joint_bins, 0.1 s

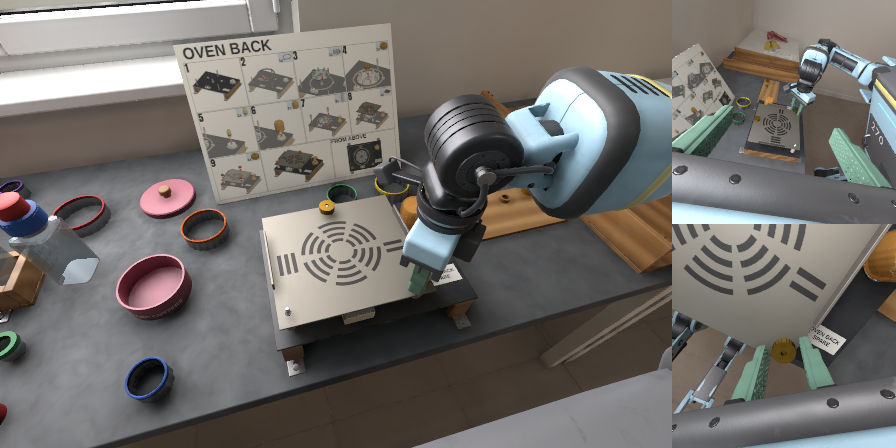R joints 118 50 -90 127 -90 90 33, 401 -197 907, -1 0 -100, 69 -72 -1, 35. L joints 96 42 -19 92 -57 91 -32, 499 209 1220, 0 -95 -33, -100 0 0, 110. Torso joints 386. Base. Head -14 49. Camera 198 -20 1286, 64 -16 -75, -25 -97 0

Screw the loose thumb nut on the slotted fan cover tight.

126 127 129 128 127 129 88 82 128 128 128 128 128 128 128 255 128 128 128 128 128 128
